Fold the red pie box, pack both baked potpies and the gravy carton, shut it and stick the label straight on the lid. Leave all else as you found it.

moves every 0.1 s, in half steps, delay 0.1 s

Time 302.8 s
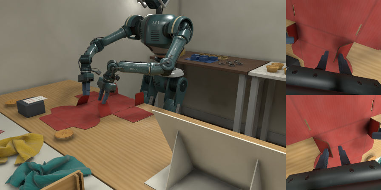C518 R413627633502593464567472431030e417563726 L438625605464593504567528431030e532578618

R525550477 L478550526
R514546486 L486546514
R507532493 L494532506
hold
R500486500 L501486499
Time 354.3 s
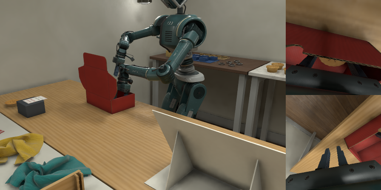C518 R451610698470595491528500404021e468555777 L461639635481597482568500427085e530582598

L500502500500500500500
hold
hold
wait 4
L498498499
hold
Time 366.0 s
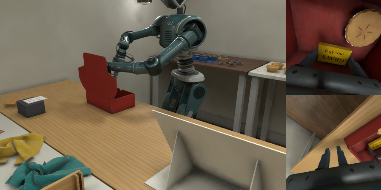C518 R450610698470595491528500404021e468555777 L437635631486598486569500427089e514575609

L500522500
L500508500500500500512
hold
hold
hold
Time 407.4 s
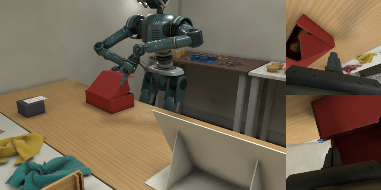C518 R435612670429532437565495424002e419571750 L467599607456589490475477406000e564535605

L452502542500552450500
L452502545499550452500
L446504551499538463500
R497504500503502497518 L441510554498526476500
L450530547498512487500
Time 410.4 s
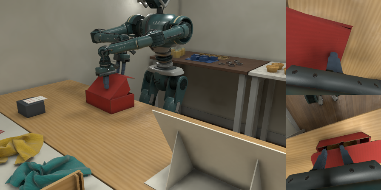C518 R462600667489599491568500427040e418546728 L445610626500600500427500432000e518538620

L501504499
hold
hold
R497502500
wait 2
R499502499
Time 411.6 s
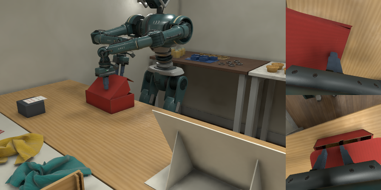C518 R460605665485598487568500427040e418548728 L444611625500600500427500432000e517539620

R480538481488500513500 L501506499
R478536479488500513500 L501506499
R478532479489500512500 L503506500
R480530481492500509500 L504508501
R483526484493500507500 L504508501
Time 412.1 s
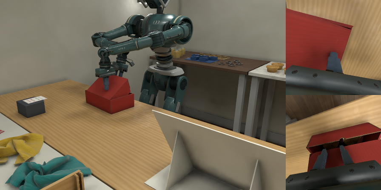C518 R455614660475594477568500427040e419552729 L445612625500600500427500432000e517539620

R488516489 L504508501
hold
hold
hold
R503502503 L506514503
R507504507e500496497 L509520505
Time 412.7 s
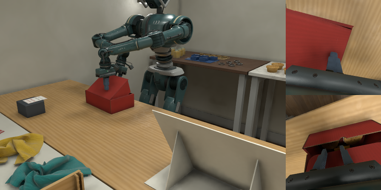C518 R453617658473593474568500427040e420554729 L445612625500600500427499431000e518539620

R510504510 L510524507
R512498511 L509526505
R516488515 L507526504
R519480521 L507528504
R525474523 L506530503500502500500
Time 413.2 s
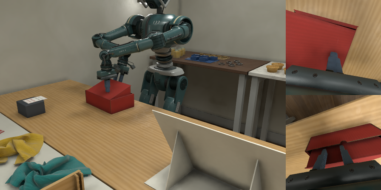C518 R456616661473593474568500427040e420554729 L446616627500600500427499431000e518541620

R528474526 L504528501
R523478519 L503524500
R513488512 L503522500
R506496506 L503518500
hold
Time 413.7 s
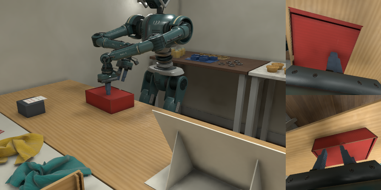C518 R462611667473593474568500427040e419553728 L447621627499600500427499432000e519544620

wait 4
R498502496
hold
hold
hold
L503492500e496488499
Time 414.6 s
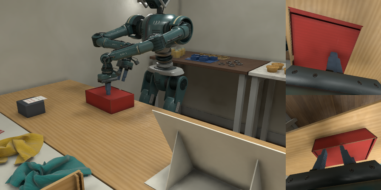C518 R462611667473593474568500427040e419553728 L447621627499600499427499432000e519544620

L503466500
L499440499
L500434500
L500458500
hold
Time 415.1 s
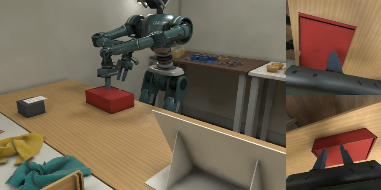C518 R462611666473593474568500427040e419553728 L447611627500600500427499432000e520538619

hold
hold
hold
B501497502
B502493507
R499500501 B503488513
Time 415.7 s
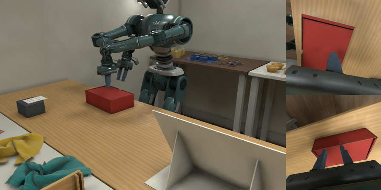C518 R462611666473593474568500427040e419553728 L447609627500600500427499432000e520537619

B504483518
B506478522
B507474526
B508470530
B509467533
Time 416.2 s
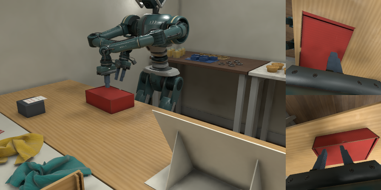C518 R458611667475593473573500432040e411553726 L446609626500600500432499427000e519537623

B510465536
B510464538
B511463539
B511463538
B511463538
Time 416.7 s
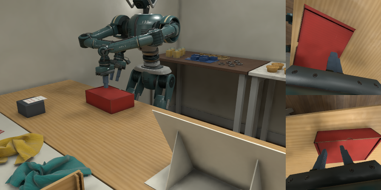C518 R451611667478593469582500442040e396553719 L444609625500600500442499419000e517537631

B510464537
B509466536
B508468533
B508471530
B507475526
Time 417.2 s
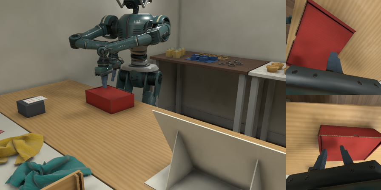C518 R443611666483593467589500454040e383553710 L442609624500600500453499412000e514537640

B506479521
L502500499 B504484517
B503489512
B502494507
hold
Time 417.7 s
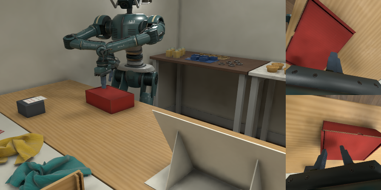C518 R439611665485593466592500460040e375553704 L441609623500600500460500408000e512537644

hold
hold
R472494490497488514488
R441486479493476529500
R418480469488468540500
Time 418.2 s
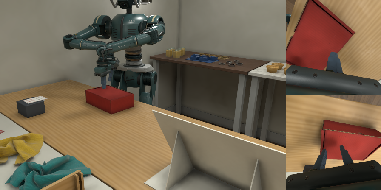C518 R437610664483592464593503464039e375551704 L441609622500600500460499408000e512537644

R405478466486462545500
R398480463486460549500e460446523
R398484463486460549500
R399490462486460549500
R398496463486460549500
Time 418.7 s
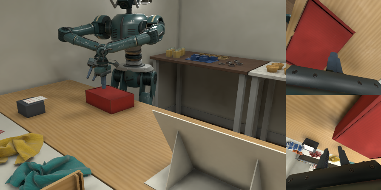C518 R413605655464575445592539493028e365539709 L441609622500600500460499408000e511537644

R396498463486460549500e461472542
R398500463488458548500e461488551
R399502462486458549500e455514564
R400508464485460547500e453538578
R402512463485460547500e462552579
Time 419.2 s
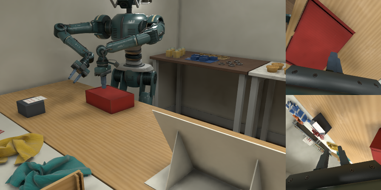C518 R385605645461549422563576516028e355536722 L441609622500600500460499408000e511537644

R402516463485460547500e471544571
R407520465487464542500e482538555
R416520470491472534500e491532536
R429518476493484520500e498520516
R446512479
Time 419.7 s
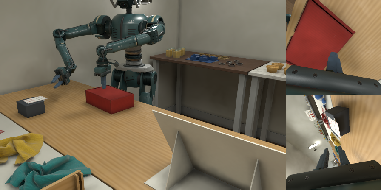C518 R360610636474527407522595521028e348546738 L441609622500600500460499408000e512537644

R471506488
R490502496
hold
hold
hold
hold
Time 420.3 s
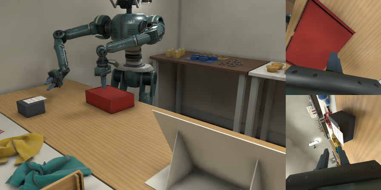C518 R353611633476524406518596520028e348548738 L441609622500600500460500408000e511537644

R502498499
hold
R502498499
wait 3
R494530496486500514500
R491558489472500527500
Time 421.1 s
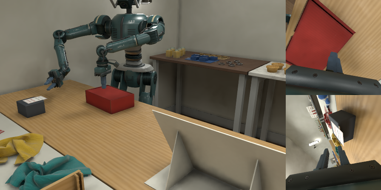C518 R353611633476524406518596520028e348548738 L441609622500600500460499408000e511537644

R490566472470500526500
R488544455476500521500
R489522453488500512500
R490506461495500504472e530516463
R492500475
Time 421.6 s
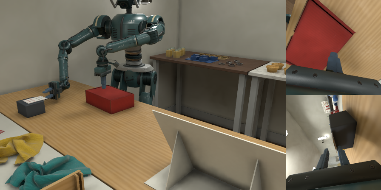C518 R350623625474500404500600500028e360566727 L441609622500600500460499408000e511537644

hold
hold
hold
hold
hold
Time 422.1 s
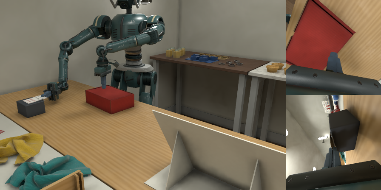C518 R349623622474500404500600500000e362566724 L441609622500600500460499408000e511537644

hold
R512498512 L492492516500516500500
R523494525 L482484536500534500500
R533488538 L478478546500544500500
R537482543 L477478544500546500500
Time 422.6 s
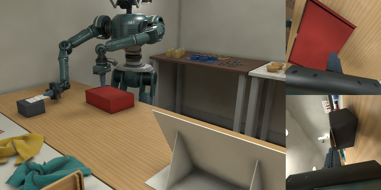C518 R353622625473500404500600500000e360566726 L439607627500600499446499416000e511537644

R541474546 L479482539502538499500
R540464544e472472531 L483486533502526499500
R537460541e475470528 L491492519
R540462538 L496498506500504500500
R550470527502500499500 L500500500
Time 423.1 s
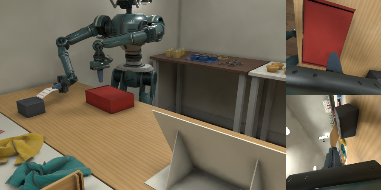C518 R363614637473500404500600500000e353560734 L435603635500600500427500431000e508535644

R564472514
R584470508501502497500
R598470511e513506475
R605470512502502499500e520510466
R605470512502502499500e525514461
